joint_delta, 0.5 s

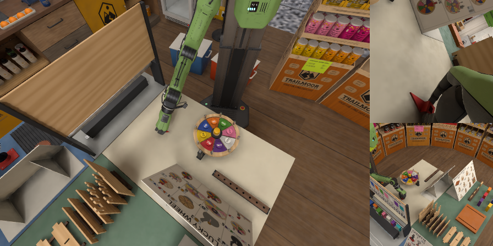R joints 10 22 81 -53 -5, 545 -394 17, 1 -42 -91, 100 0 1, 8, tips 15 30 124, 16 63 126, 6 44 69, -10 42 61. Torso joints 829. Base. Camera 900 -141 849, -44 -14 -89, -18 98 -6

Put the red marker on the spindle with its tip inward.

R451499522609320492t500505499i501495499m500500499r500500500 B500500500
